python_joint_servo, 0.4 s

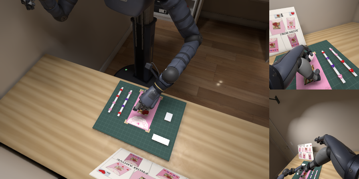R joints 38 23 -1 129 76 -75 58, 449 -72 487, -9 93 -35, 94 20 28, 96, tips 15 -12 123, 21 106 124, 4 106 125, -13 107 122, -28 104 102. L joints -18 32 18 112 59 -52 9, 447 341 70, 18 -47 -86, -98 -16 -12, 35, tips 16 -11 114, 16 -79 111, 6 -43 74, -10 -40 66, -21 -39 59. Torso joints 773. Camera 758 584 813, -42 -34 -84, -58 81 -4
right.servo_j([0.669, 0.399, -0.022, 2.243, 1.331, -1.316, 1.016])
right.gripper.move(0.096)
right.move_thumb(0.015, -0.012, 0.123)
right.move_index(0.021, 0.106, 0.124)
right.move_middle(0.004, 0.106, 0.125)
right.move_ring(-0.013, 0.107, 0.122)
right.move_little(-0.028, 0.104, 0.102)
left.servo_j([-0.320, 0.555, 0.310, 1.950, 1.029, -0.915, 0.152])
left.gripper.move(0.035)
left.move_thumb(0.016, -0.011, 0.114)
left.move_index(0.016, -0.079, 0.111)
left.move_middle(0.006, -0.043, 0.074)
left.move_ring(-0.010, -0.040, 0.066)
left.move_little(-0.021, -0.039, 0.059)
torso.move(0.773)

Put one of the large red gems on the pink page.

left.servo_j([-0.320, 0.508, 0.178, 2.147, 0.679, -1.041, 0.318])
left.gripper.move(0.014)
left.move_thumb(0.018, -0.029, 0.106)
left.move_index(0.018, -0.068, 0.108)
